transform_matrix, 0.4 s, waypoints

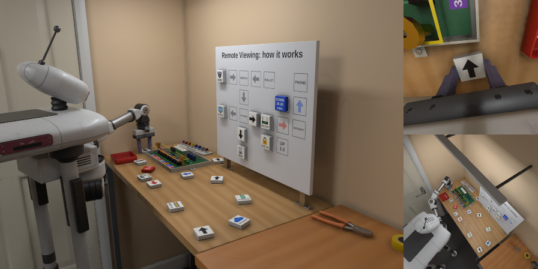R 758 345 17, 1 0 -100, -99 16 -1, 49. Base. Camera -317 -1136 523, 70 68 -23, 69 -72 -3
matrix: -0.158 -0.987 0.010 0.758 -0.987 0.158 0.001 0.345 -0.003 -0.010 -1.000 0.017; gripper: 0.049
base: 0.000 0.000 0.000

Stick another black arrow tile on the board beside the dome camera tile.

matrix: -0.177 -0.957 0.228 0.757 -0.984 0.170 -0.053 0.325 0.012 -0.234 -0.972 0.117; gripper: 0.041
